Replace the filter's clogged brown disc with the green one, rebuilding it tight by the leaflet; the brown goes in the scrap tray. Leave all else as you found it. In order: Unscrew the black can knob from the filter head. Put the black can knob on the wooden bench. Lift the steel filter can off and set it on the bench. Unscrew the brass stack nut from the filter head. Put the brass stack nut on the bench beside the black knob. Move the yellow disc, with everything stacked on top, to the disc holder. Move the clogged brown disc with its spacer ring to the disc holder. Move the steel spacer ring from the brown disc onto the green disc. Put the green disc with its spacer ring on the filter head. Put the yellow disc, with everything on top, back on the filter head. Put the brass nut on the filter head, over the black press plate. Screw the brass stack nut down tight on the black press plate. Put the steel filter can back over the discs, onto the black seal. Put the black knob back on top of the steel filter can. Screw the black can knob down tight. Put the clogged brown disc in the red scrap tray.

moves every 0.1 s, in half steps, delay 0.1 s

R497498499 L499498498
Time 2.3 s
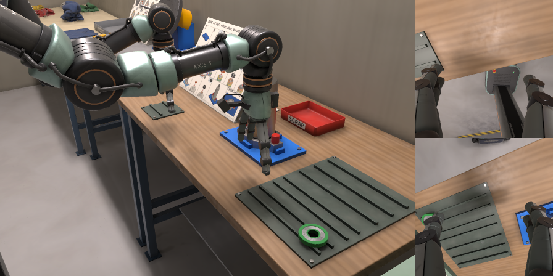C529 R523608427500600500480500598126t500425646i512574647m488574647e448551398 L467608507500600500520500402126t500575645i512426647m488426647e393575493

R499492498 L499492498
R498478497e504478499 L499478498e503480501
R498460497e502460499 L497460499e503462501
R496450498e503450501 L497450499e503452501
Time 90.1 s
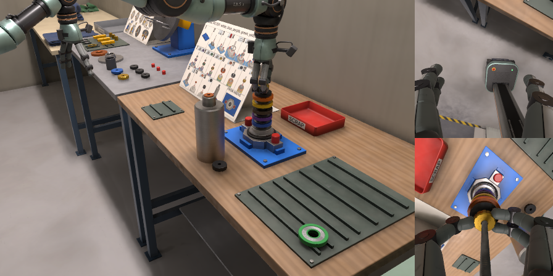C529 R536597490500600500470500405021t500480628i512518630m488518629e476524439 L388595549500600500576500435126t500575645i512426647m488426647e339563492

R495494496502388499500t500515492i500486494m500487494
R497494495502388499500t500514493i500487495m500488495
R498494497500386500500t500513493i500488495m500489495
R498496497500388500500t500513494i500489495m500490496
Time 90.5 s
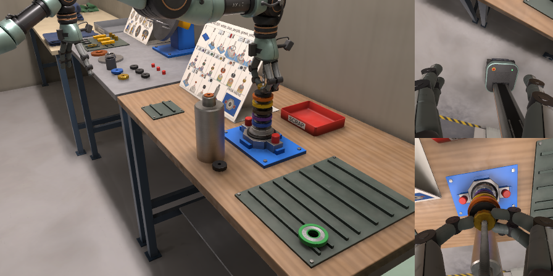C529 R535596490500600500549500413022t500480629i512518630m488518630e475525438 L388595549500600500576500435126t500575645i512426647m488426647e339563492

R498496497500386500500t500512494i500490495m500491496
R497496495500386500500t500511495
R498496497500388500500t500510495i500491496m500492497
R498496497501388502500
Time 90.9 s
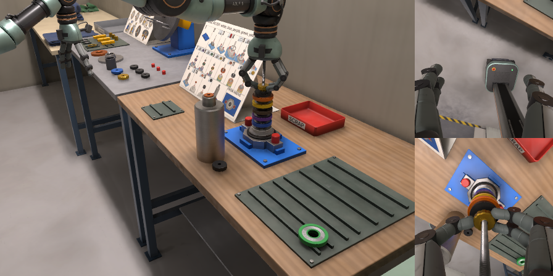C529 R535596490500600500597500477022t500479629i512518630m488518630e476524439 L388595549500600500576500435126t500575645i512426647m488426647e339563492

R498496497501388502500i500492496
R498496497500388500500t500510495
R498496497502390499500m500493497
R496496498500388500500
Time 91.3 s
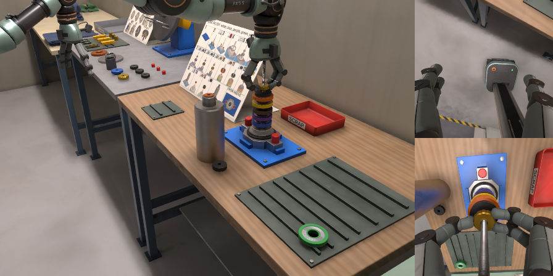C529 R536596490500600500583500555022t500479629i512518630m488518630e476523439 L388595549500600500576500435126t500575645i512426647m488426647e339563492

R498496497500386500500
R496496498500388500500
R496496498500388500500
R496496498500388500500
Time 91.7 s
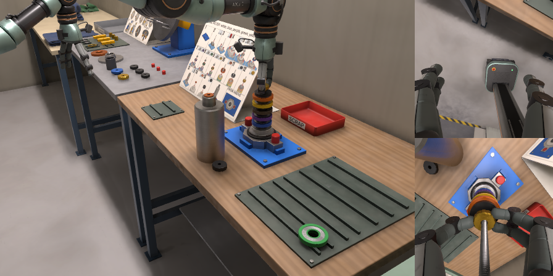C529 R536596490500600500515500599022t500479629i512518630m488518630e476524438 L388595549500600500576500435126t500575645i512426647m488426647e339563492

R496496498500388500500
R496496498500388500500
R496496498500388500500
R496496498500388500500
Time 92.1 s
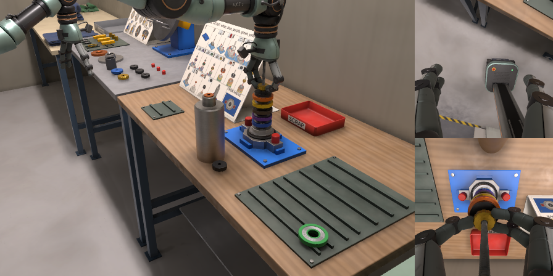C529 R536596490500600500438500578022t500479629i512518630m488518630e476525438 L388595549500600500576500435126t500575645i512426647m488426647e339563492

R496496498500388500500
R496496498500388500500
R496496498500388500500
R496496498500386500500
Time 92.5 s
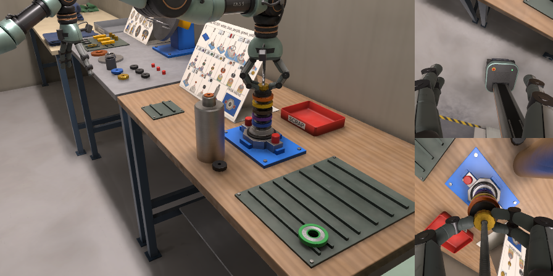C529 R536596490500600500400500508022t500479629i512518630m488518630e476524438 L388595549500600500576500435126t500575645i512426647m488426647e339563492

R496496498500394500500
R496496498500432500500
hold
hold
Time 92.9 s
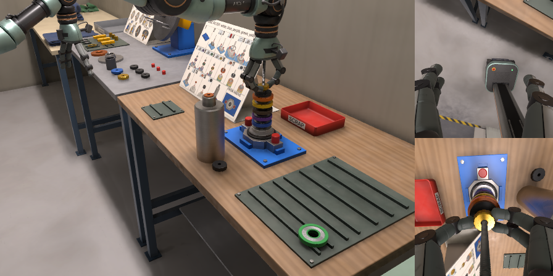C529 R536596490500600500414500449022t500479629i512518630m488518630e476523439 L388595549500600500576500435126t500575645i512426647m488426647e339563492

hold
Rt500505497i500495498m500496498
R496496498499502498500t500500499i500499500m500499500
R495496496499512498500t500498500i500501500m500501500
R495496496500528500500t500497500i500503500m500503500
